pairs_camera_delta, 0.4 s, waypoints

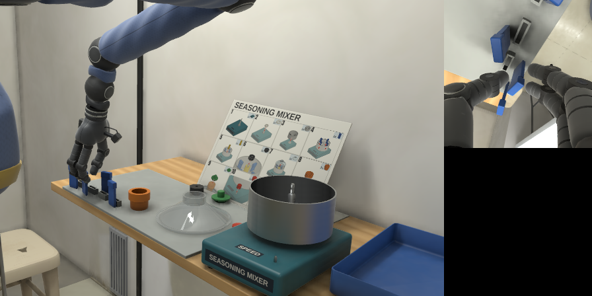R -388 69 1423, -23 88 43, -42 30 -85, 26, tips 0 -25 176, 15 23 178, -15 23 178. Base. Camera 523, 5 -97 -25

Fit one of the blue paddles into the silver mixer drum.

position x=+0 y=+0 z=+0 grip=-6 thumb thumb_x=+0 thumb_y=+9 thumb_z=+1 index index_x=+0 index_y=+8 index_z=+0 middle middle_x=+0 middle_y=-8 middle_z=+0
